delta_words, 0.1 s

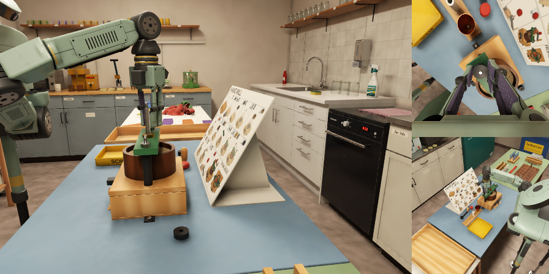R -159 145 777, 0 100 0, 88 0 -47, 29. Base. Camera 337, 0 25 97, 100 1 0

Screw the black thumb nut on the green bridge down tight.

R right 0 cw 28 close 29 B500500500
